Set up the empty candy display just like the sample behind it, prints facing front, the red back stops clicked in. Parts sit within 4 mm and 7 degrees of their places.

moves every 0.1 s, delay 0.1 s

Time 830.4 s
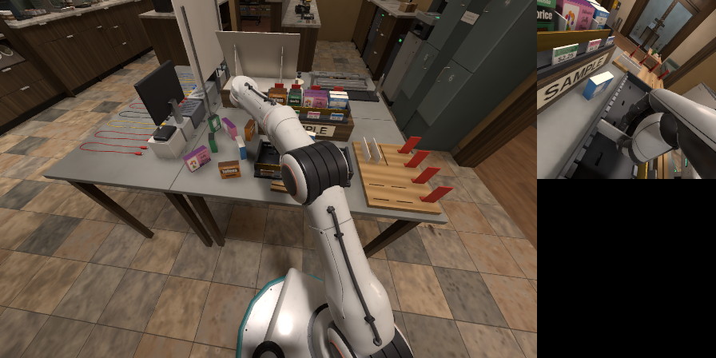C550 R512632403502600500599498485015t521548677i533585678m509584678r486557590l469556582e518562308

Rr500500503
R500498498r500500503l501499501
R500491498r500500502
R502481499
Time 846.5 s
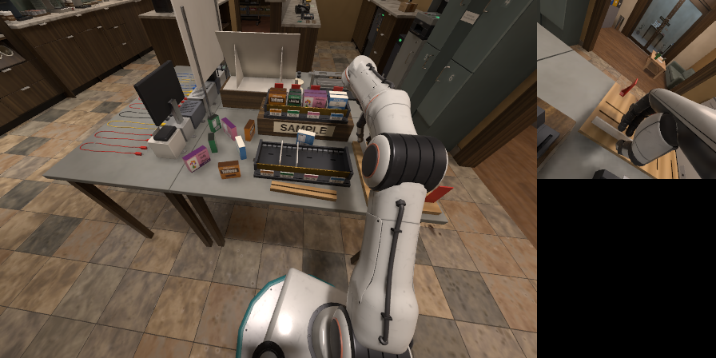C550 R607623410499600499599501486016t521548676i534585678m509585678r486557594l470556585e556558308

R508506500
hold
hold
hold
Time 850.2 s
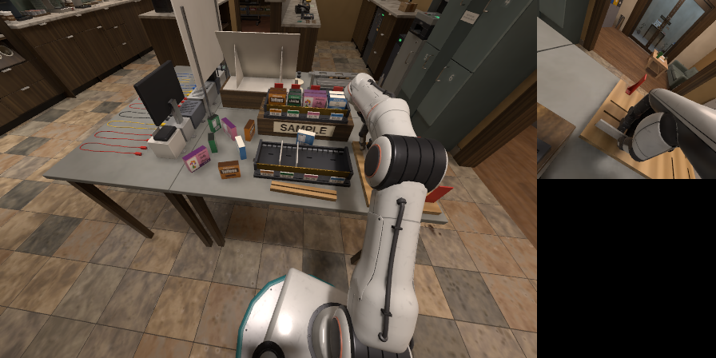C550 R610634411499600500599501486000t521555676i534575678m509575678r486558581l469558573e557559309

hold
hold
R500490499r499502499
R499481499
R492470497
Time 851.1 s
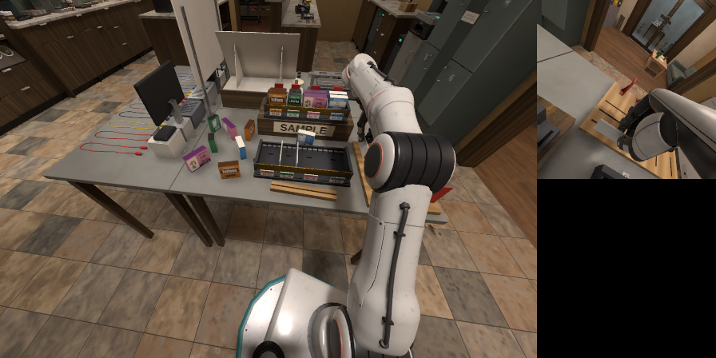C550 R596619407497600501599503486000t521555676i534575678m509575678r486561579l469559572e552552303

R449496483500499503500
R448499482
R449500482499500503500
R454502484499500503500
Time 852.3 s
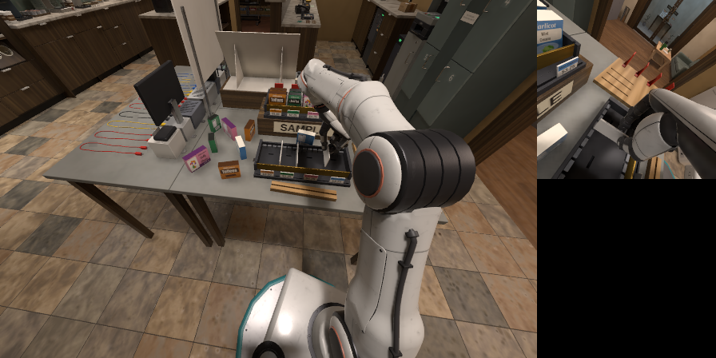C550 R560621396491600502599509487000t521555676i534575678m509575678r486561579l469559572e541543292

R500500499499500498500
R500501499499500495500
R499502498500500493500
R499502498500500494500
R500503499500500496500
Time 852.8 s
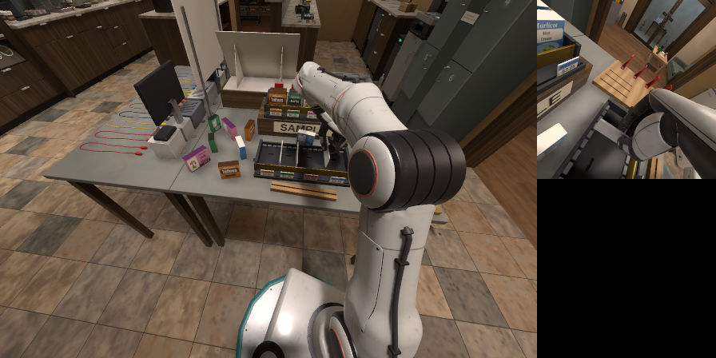C550 R560622396498600501599502487000t521555676i534575678m509575678r486561579l469559572e539544293

R501504499
R501505498
R500504498
R500504499
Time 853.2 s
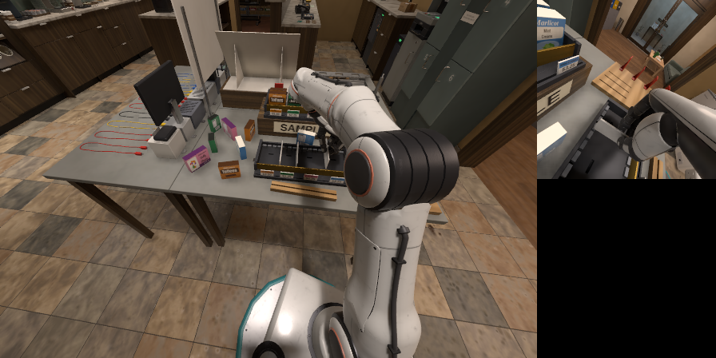C550 R560625396501600501599500487000t521555676i534575678m509575678r486561579l469559572e539544293

R500504499
R501505499
R501505498
R500504498
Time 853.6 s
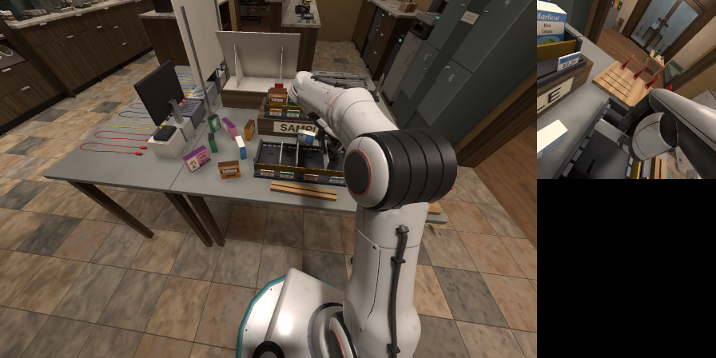C550 R560627396500600501599500487000t521555676i534575678m509575678r486561579l469559572e539544294

R500504499
R500504499
R501505499
R501504499
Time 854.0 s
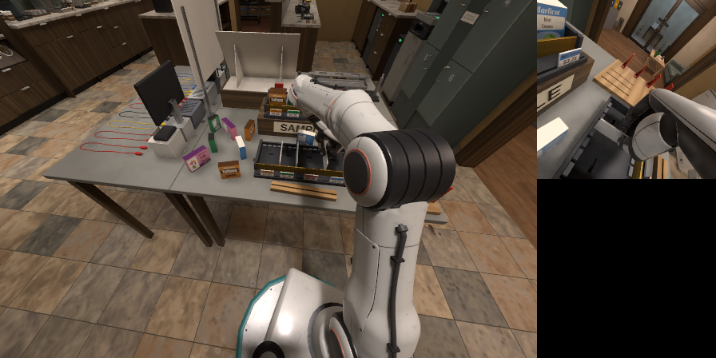C550 R560629396500600501599500487000t521555676i534575678m509575678r486561579l469559572e539545294

R501504499
R500504498
R500504498
R500502499
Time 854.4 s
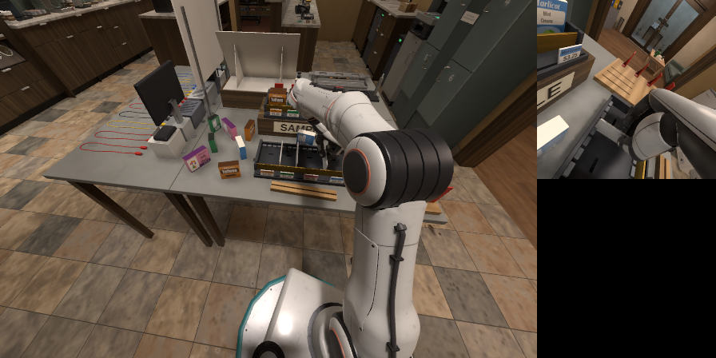C550 R560632396500600501599500487000t521555676i534575678m509575678r486561579l469559572e539545294

hold
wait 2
Rt501507498i499496499m500497499
Rt499500500i500499500m500499500
Rt500499500i500501500m500501500
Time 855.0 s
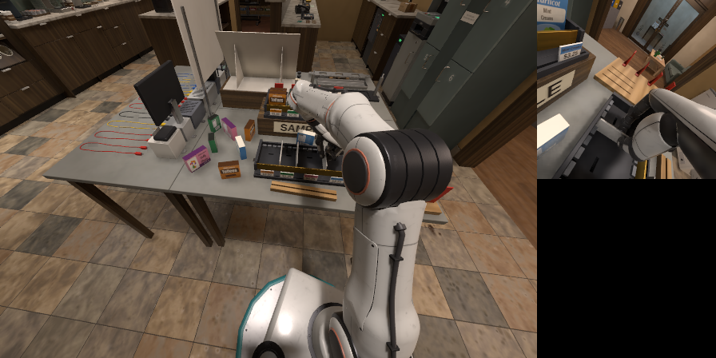C550 R560632396500600501599500487000t522554676i534576678m509576678r486561579l469559572e539545294

Rt500498500i500502500m500502500
Rt500498500i500503500m500503500
Rt500498500i500503500m500503500
Rt500496500i500507500m500506500r500498505l501498504
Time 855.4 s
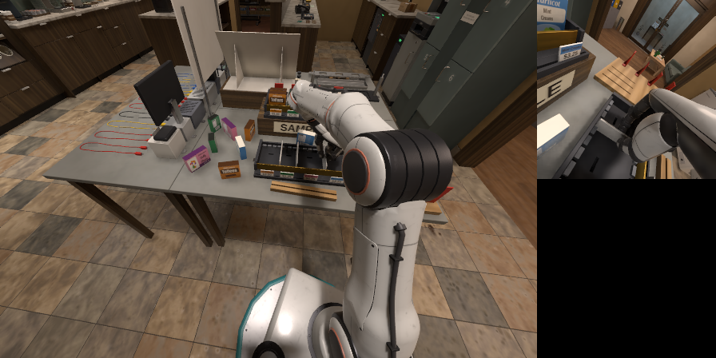C550 R560632396500600501599500487005t521552676i534578678m509578678r486561579l469559572e539545294

Rt500498500l500498505
Ri500504500m500504500r500498510l501497508
Rr500499507l501498506
Rr500500505l501500504
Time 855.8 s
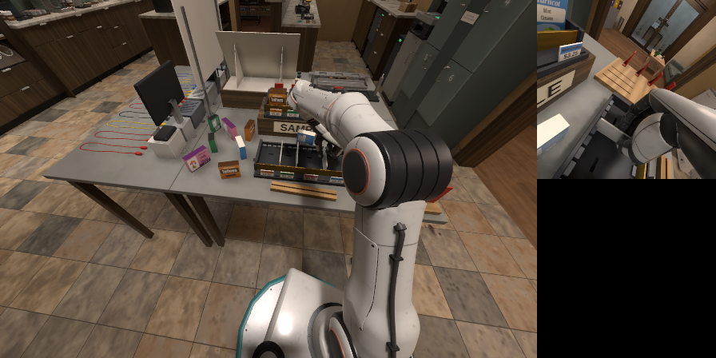C550 R560632396500600501599500487013t521549676i534584678m509584678r486558587l469556579e539545294

Rt500499500r500500503l501500502
Rr500500503l501500503
hold
Rr500499502
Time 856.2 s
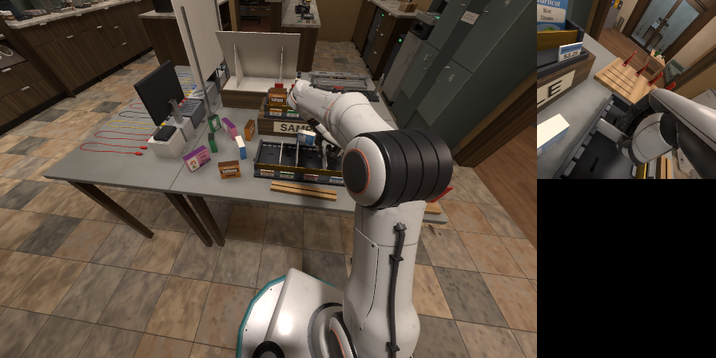C550 R560632396500600501599500487014t521548676i534584678m509584678r486558592l470556583e539545294

R501497499l500500501
R501492499r500499501e500494500
R500485499e500486501
R500479499e500480500
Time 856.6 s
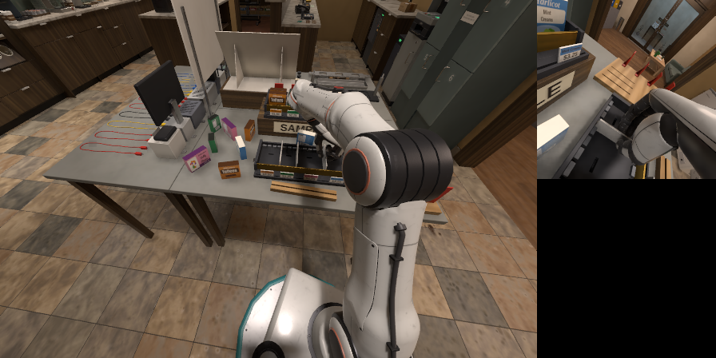C550 R560632396500600501599500487014t521548676i534584678m509584678r486557594l470555585e539544294

R500475499e500479500
R501473499e500479499
R501476499e500479500
R501479499e500479500
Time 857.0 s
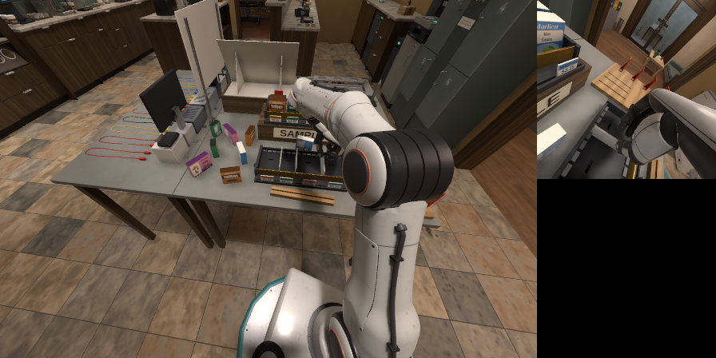C550 R560630396500600501599500487014t521548676i534584678m509584678r486557594l470555585e539544294

R500480498e500480501
R500479498e500480500
R500478499e500480500
R501479499e500480501
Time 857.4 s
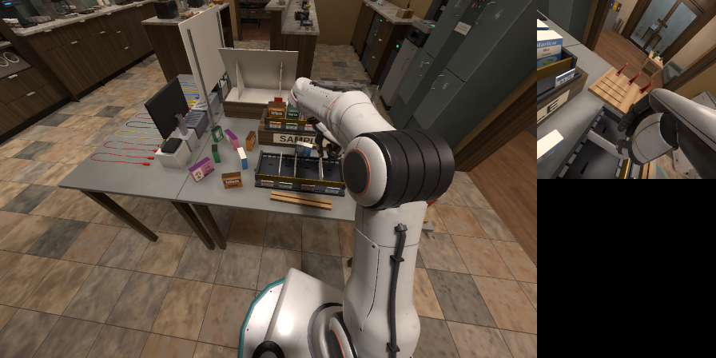C550 R560630396500600501599500487014t521548676i534584678m509584678r486557594l470555585e539544294

R501479499e500480501
R501479499e500480501
R500481499e500480501
R500486499e500481502
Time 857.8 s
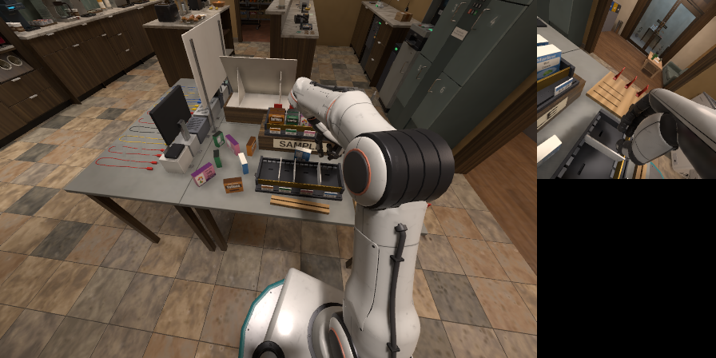C550 R560631396500600501599500487014t521548676i534584678m509584678r486557594l470555585e539544294

R500493498
hold
hold
hold
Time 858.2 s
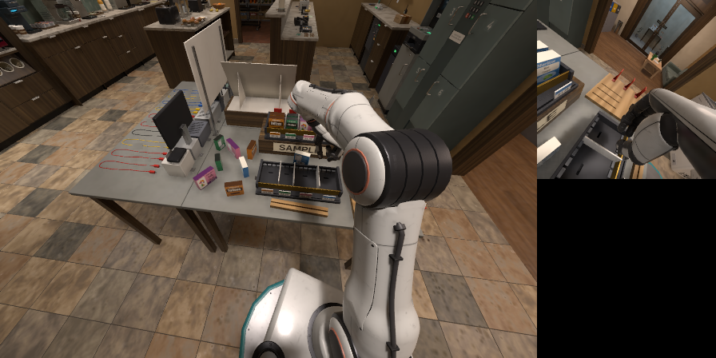C550 R560633396500600501599500487014t521548676i534584678m509584678r486557594l470555585e539545294

hold
hold
B505505500
B515514500
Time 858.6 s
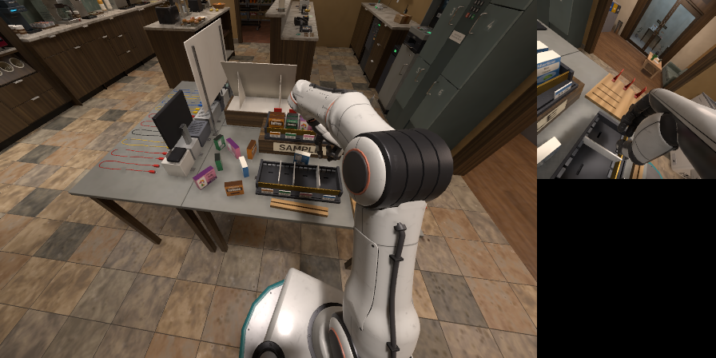C550 R560632396500600501599500487014t521548676i534584678m509584678r486557594l470555585e538545295

R500500501 B527524500
B536532500
B539535500
B537533500
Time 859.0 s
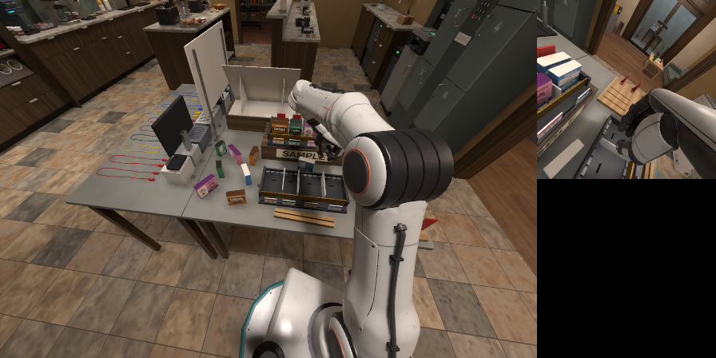C550 R560632396500600501599500487014t521548676i534584678m509584678r486557594l470555585e539545294

B530527501
B519518501
hold
hold
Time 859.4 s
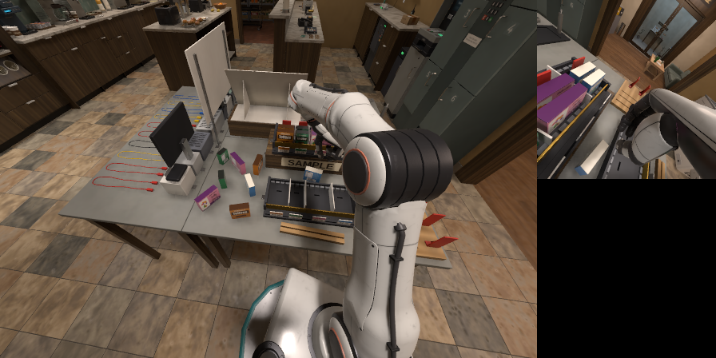C550 R560632395501600501599499487014t521548676i534584678m509584678r486557594l470555585e539545293

hold
hold
hold
hold
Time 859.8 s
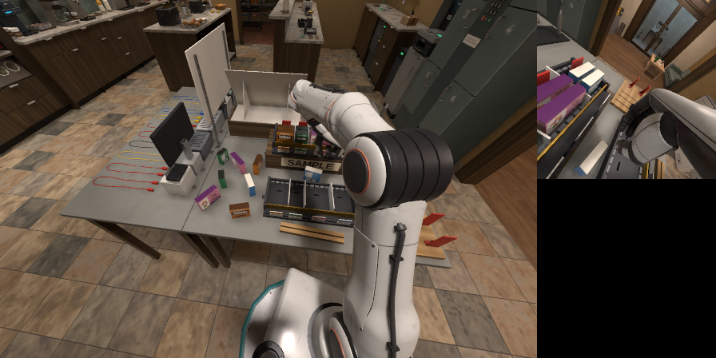C550 R560632396500600501599500487014t521548676i534584678m509584678r486557594l470555585e539545294

hold
R498503500500503500500t500497500i500503500m500503500
R495509503500506500500t500491500i500509500m500509500
R492518506500510500500t500486500i500514500m500514500
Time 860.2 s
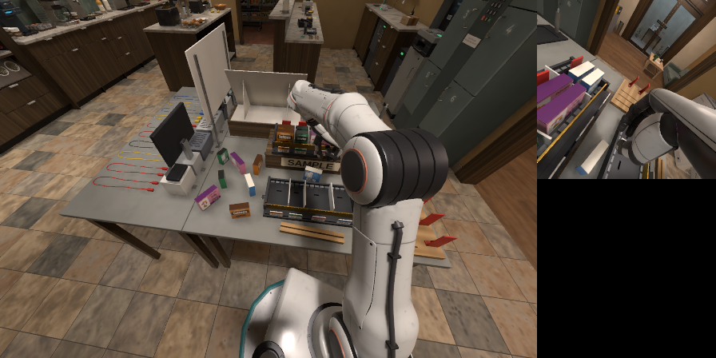C550 R559634397500600501598500483021t521545676i534587678m509587678r486557594l470555585e538547297

R490524507499513500500t500483500i500517500m500517500
R490531507499513500500t500483500i500517500m500517500
R492534506500511501500t500482500i500517500m500517500
R496529503500506501500t500482500i500517500m500517500
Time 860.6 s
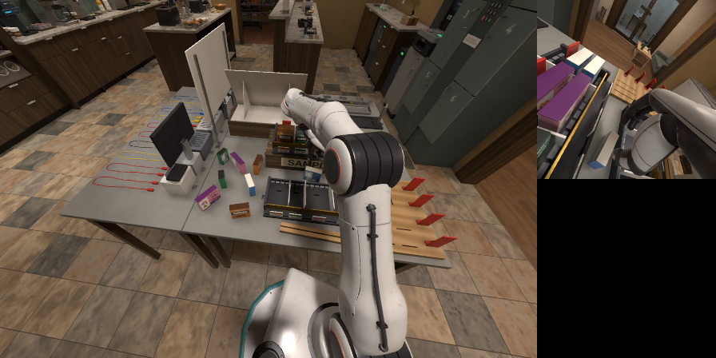C550 R554647400501600500594499465063t521524677i534609678m509609678r486557594l470555585e536557308

R499520500t500482500i500518500m500518500
R500510499501501501500m500512500
hold
hold
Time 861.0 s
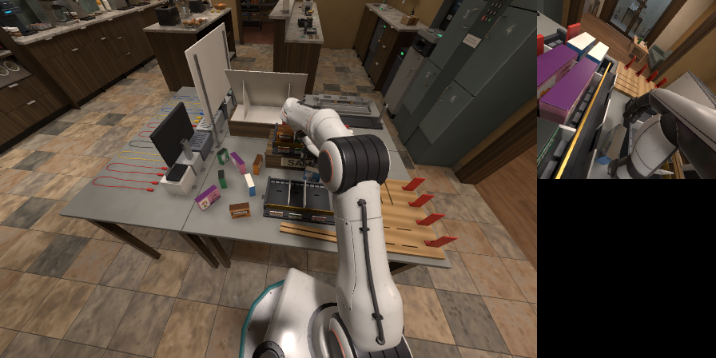C550 R554653401500600500593500462098t521507677i534626678m509626678r486557594l470555585e536559310

hold
hold
hold
R501499498
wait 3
R500504499
R499509500500499500500
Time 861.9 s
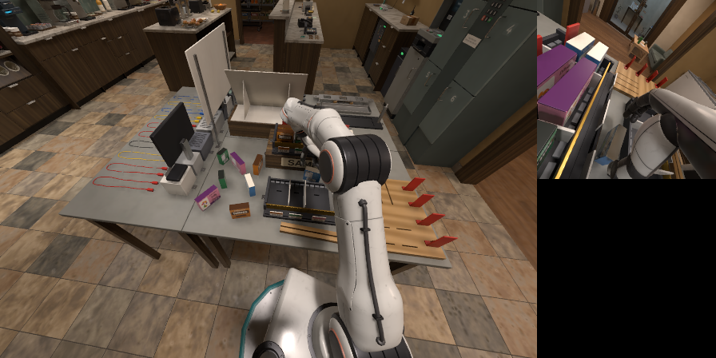C550 R554653400500600500593500462099t521506677i534627678m509626678r486557594l470555585e536559310

R499514500
R500516499
R501514498
R501508499
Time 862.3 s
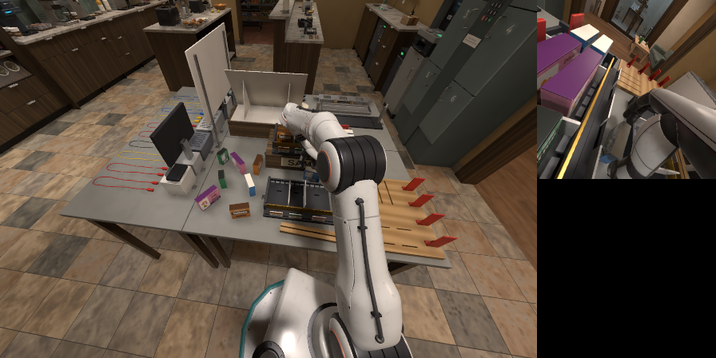C550 R554660401500600500593500463099t521506677i534627678m509626678r486557594l470555585e535561312

R500503499
hold
hold
hold
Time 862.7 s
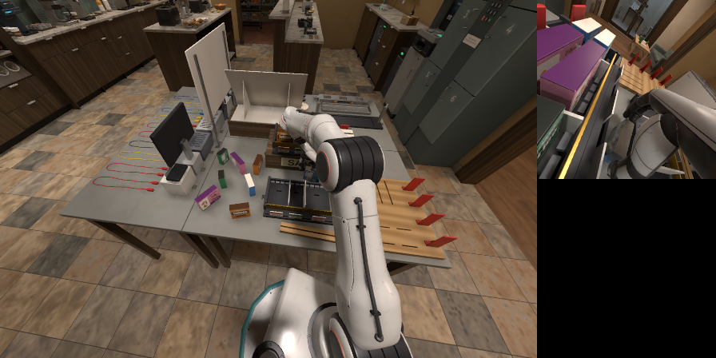C550 R554662401500600500593500463099t521506677i534627678m509626678r486557594l470555585e535562312

Rt500506500i500496500m500495500
hold
Rt500506500i500496500m500495500
Rt500505500i500496500m500495500
Rt500504500i500496500m500495500
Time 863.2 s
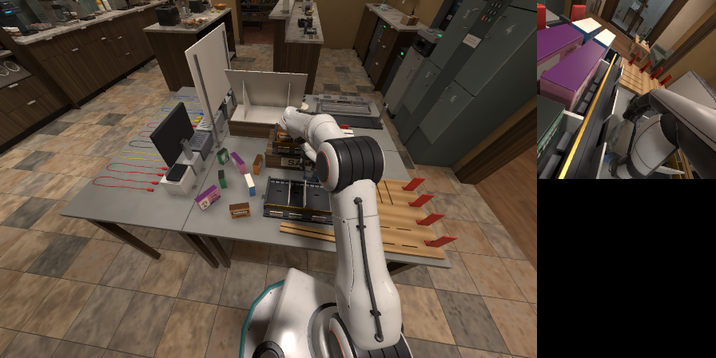C550 R554662401500600500593500463087t521513677i534622678m509620678r486557594l470555585e535562312

Rt500504500i500496500m500495500
Rt500504500i500495500m500495500
Rt500499500m500494500
Ri500495500m500500499
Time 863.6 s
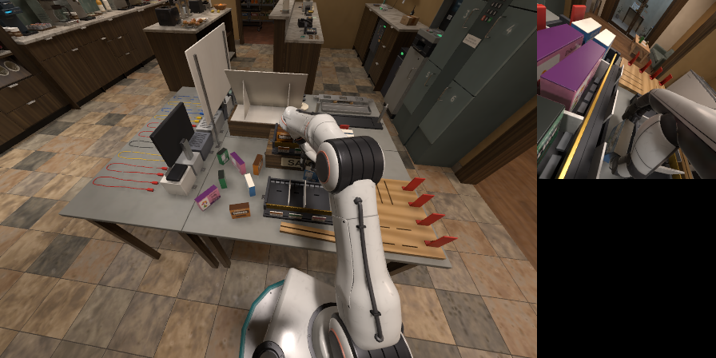C550 R554662401500600500593500463080t521515677i534617678m509616678r486557594l470555585e535562312

Ri500495500
Ri500495500
Rt500508500i499498500m500495500r500500499l501500499
Rt501517499i499495499m500491499r500500496l501500496
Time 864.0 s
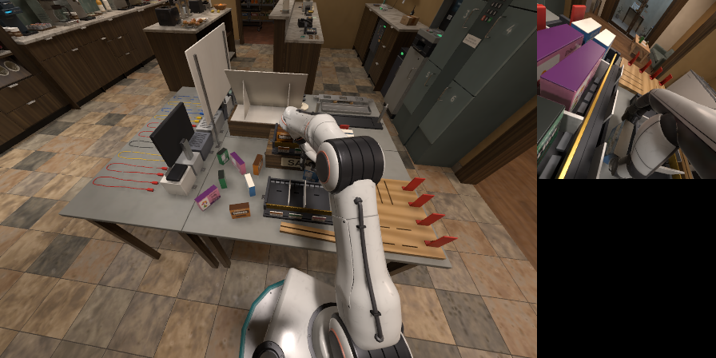C550 R554662401500600500593500463080t521513677i534614678m509615677r486557594l470555585e535562312

Rt502523498i499492499m499489498
Ri499491499r500500496l501501496
Rt501521498i499489499m500488498r500500496l501501496
Rr500500496
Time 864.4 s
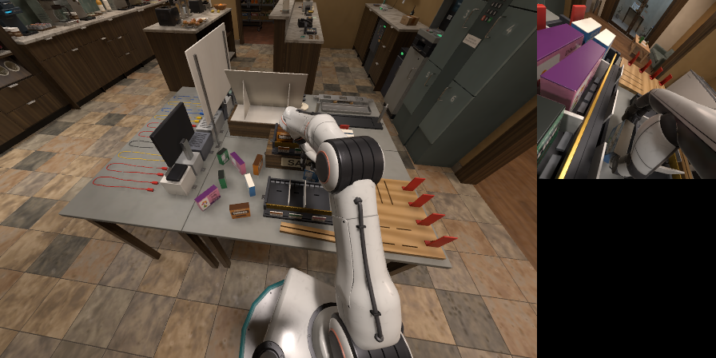C550 R554662401500600500593500463076t522516677i533614678m509613677r486557588l470556579e535562312

Rr500501496l500501497
Rr500501496l500501497
R501495499
R501487499m499489498r500501496l500501497
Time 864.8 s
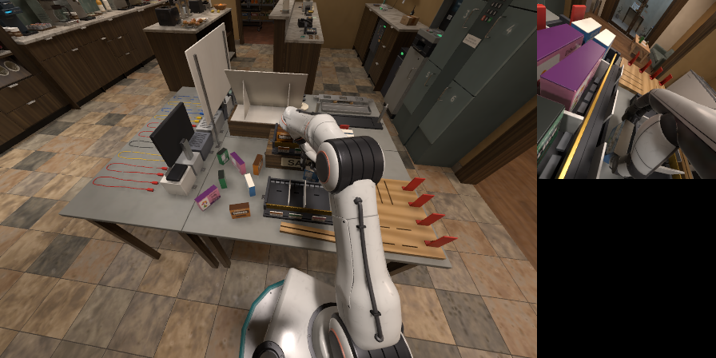C550 R554661401500600500593500463076t521516677i534613678m509613678r486557584l470558575e535562312

R501474497500497500500
R503463495500491500500
R505462490500482500500r499502498l500501498
R508469485500472500500
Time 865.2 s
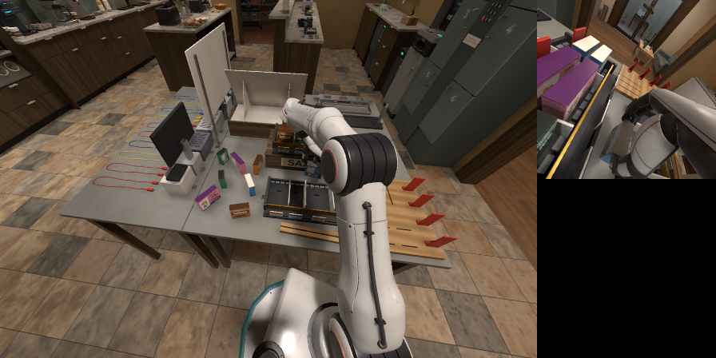C550 R555648399500600500597500477076t522516677i533613678m509613678r486559581l469559573e536553304

R510479482500466500500
R510488481500464500500t500521498r500502499
R510494482501464500500
R510495481501464500500
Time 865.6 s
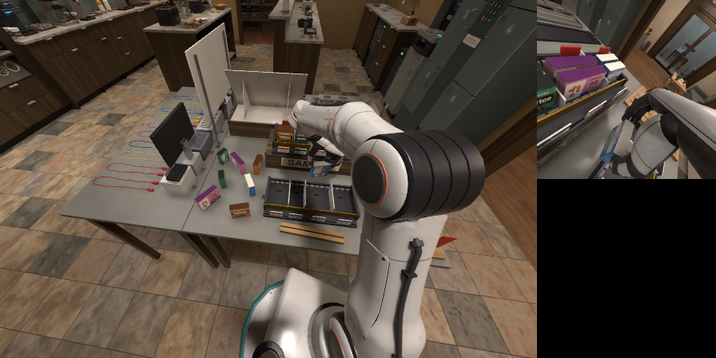C550 R559643392500600499595500530076t521516677i533613678m509613678r486561579l469559572e541538283

R510496481501464500500
R510496481501465501500
R509496482501467501500
R508497484501471501500
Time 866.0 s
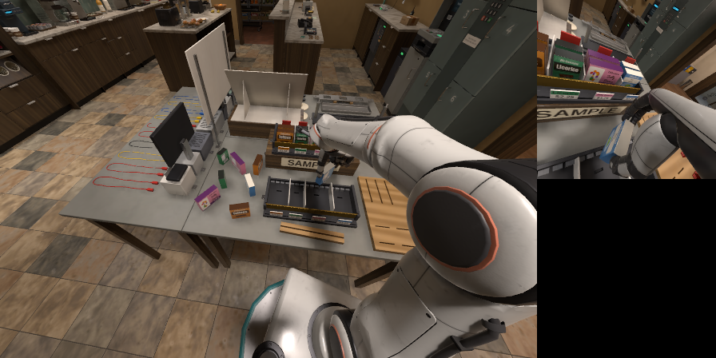C550 R563642384500600499566500575076t521516677i533613678m509613678r486561579l469559572e545532264

R507497487500475501500
R507497489500478501500
R506497491501482501500
R506498492501485501500
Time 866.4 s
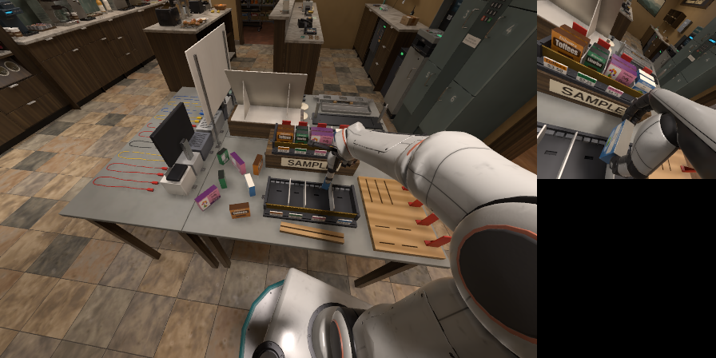C550 R565641379500600499538501593076t521516677i533613678m509613678r486561579l469559572e547530256

R505498492500486501500
R505498493500486501500
R505498493501486501500
R505498492500486501500
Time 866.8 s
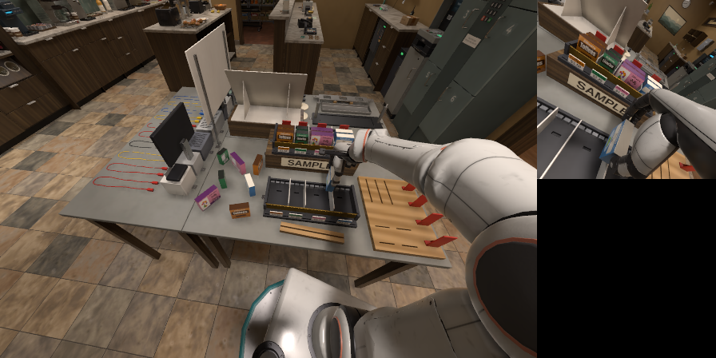C550 R567641376500600500516500599076t521516677i533613678m509613678r486561579l469559572e547530253

R505498492500486500500
R504498493500485501500
R504499492500485501500
R505499491500483501500
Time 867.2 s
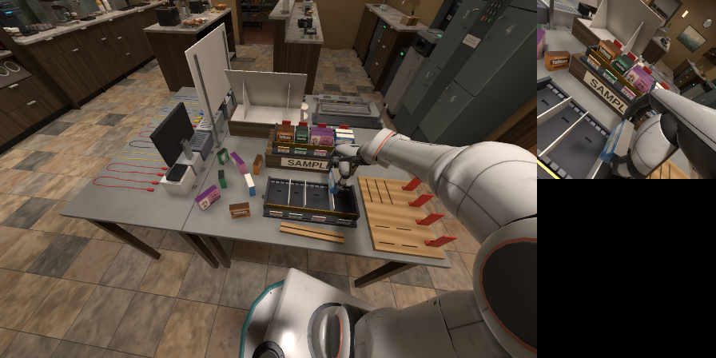C550 R569640373501600500494500600076t521516677i533613678m509613678r486561579l469559572e548530253

R506498490500480501500
R507497489500478501500
R507497487500474501500
R508498485500470501500
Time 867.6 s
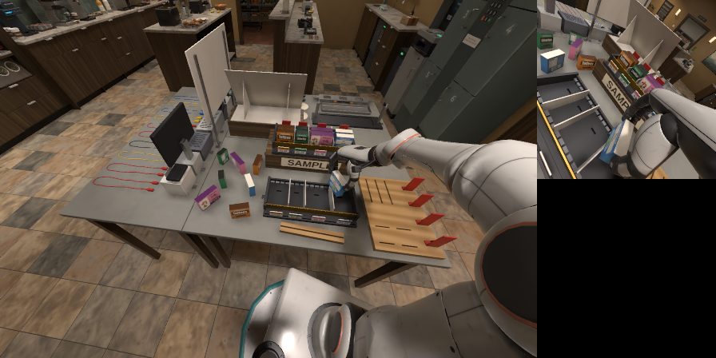C550 R571639369501600500461500592076t521516677i533613678m509613678r486561579l469559572e550530256

R510498484499467501500
R511498483499465501500
R511498482499464501500
R510499482498465501500
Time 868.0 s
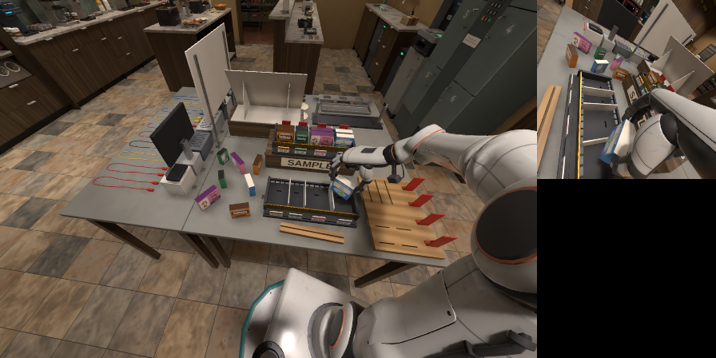C550 R575638362501600502420499560076t521516677i533613678m509613678r486561579l469559572e557532264

R509501483498468501500
R508503485497472500500
R507505488497477500500
R505507491497484500500
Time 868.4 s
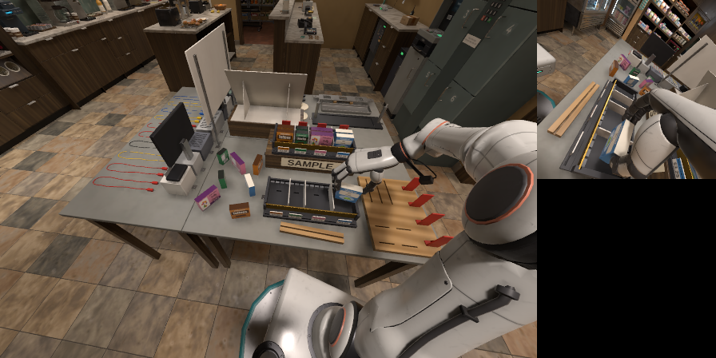C550 R579639356500600502402500522076t521516677i533613678m509613678r486561579l469559572e562535272

R503507494498490500500
R501504497
hold
R500499498499500500500
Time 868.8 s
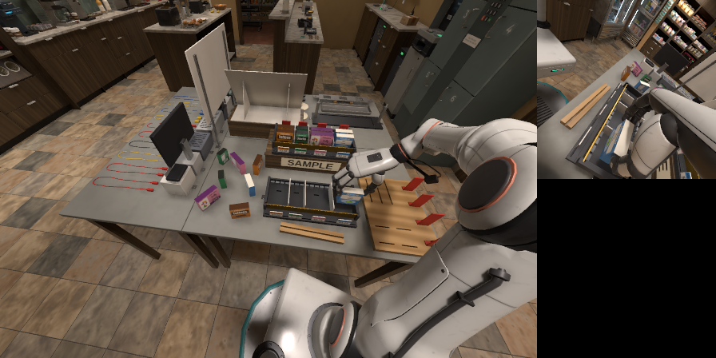C550 R580642355500600501401500513076t521516677i533613678m509613678r486561579l469559572e564537275

R500499498499500500500
hold
R500502499
R500507498500499500500
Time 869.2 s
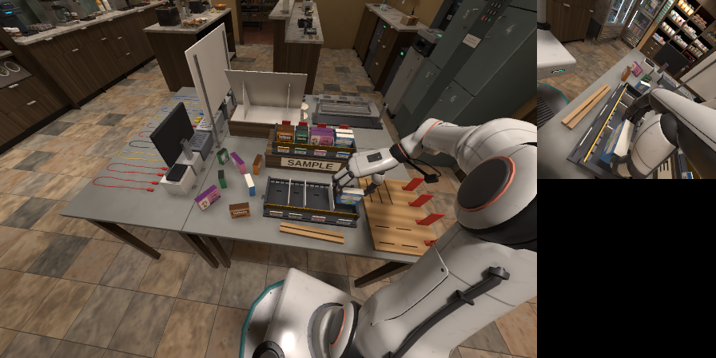C550 R580642354500600500401500513076t521516677i533613678m509613678r486561579l469559572e564537275

R500515497
R500522498
R500525499501500500500
R500524499
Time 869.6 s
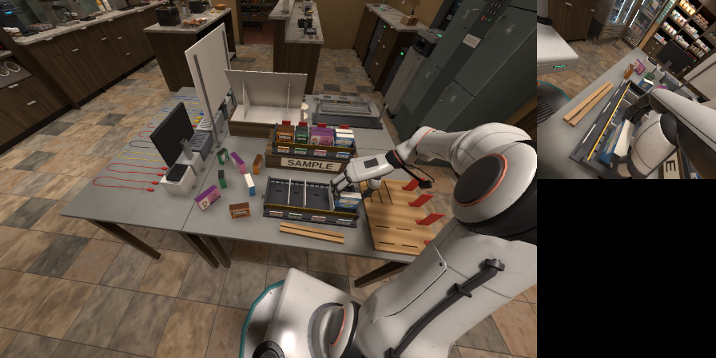C550 R580651354500600500401500512076t521516677i533613678m509613678r486561579l469559572e566539278

R500519498
R500514498
R500508499
R500503499
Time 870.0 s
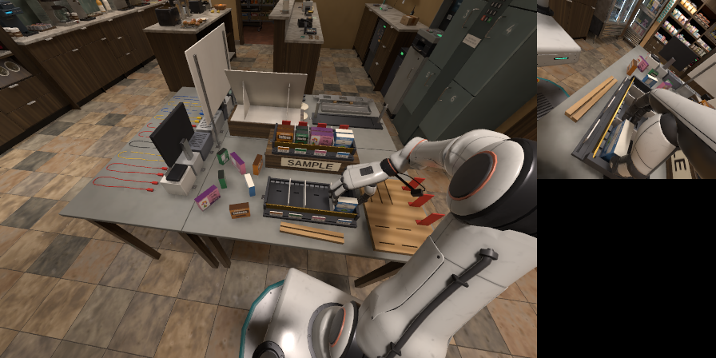C550 R580658354500600500401500512076t521516677i533613678m509613678r486561579l469559572e567540281

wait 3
Rt500512499i500494499m500494499
Rt500501500i500499500m500499500
Rt500499500i500501500m500501500
Rt500499500i500502500m500502500
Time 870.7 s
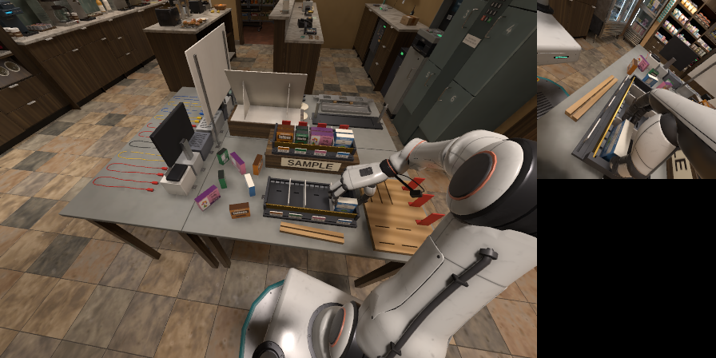C550 R580658354500600501401500512079t521514677i534614678m509614678r486561579l469559572e567540280

Rt500499500i500502500m500502500
Rt500498500i500503500m500502500
Rt500496500i500505500m500505500r500499502l500499502
Rt500497500r500497509l501497507
Rt501500500r500499507l501498505
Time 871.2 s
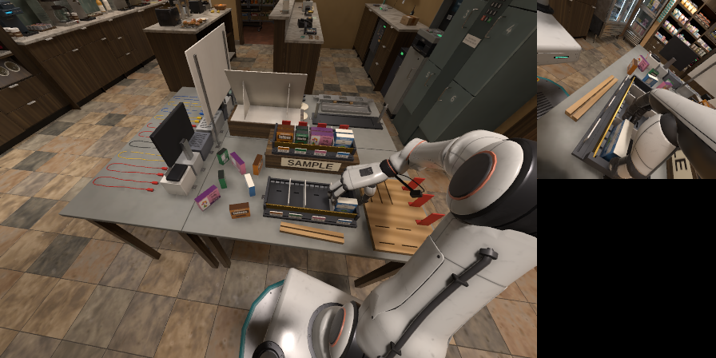C550 R580658354500600501401500512086t521511677i534619678m509619678r486560580l469559573e567540280

Rr500499504l501498508
R500497499t500502500r500497505
R500491499t500501500r500497505l501499506
R500486499l500500503
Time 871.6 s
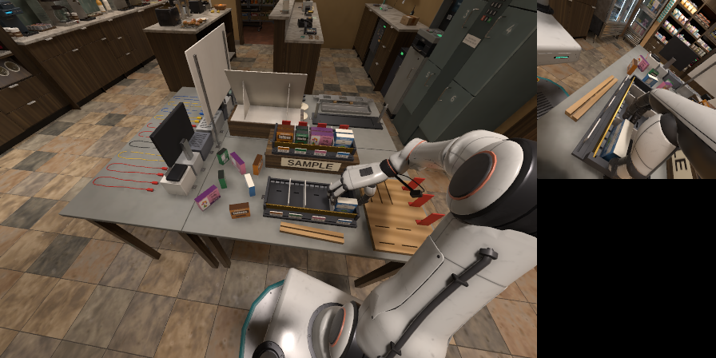C550 R580658354500600500401500512087t521512677i534620678m509620678r486557589l469556582e567540280

R500483500r500500503
R500486500r500501502l500500501
R499493499r500501502
hold
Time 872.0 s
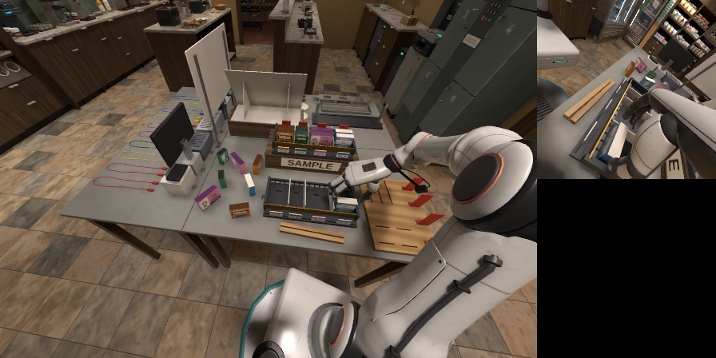C550 R580652354500600501401500512087t521512677i534620678m509620678r486557593l469556584e566538278

hold
hold
hold
R500490499t500503500i500498500m500498500
R498482500t500508500i500492500m500492500
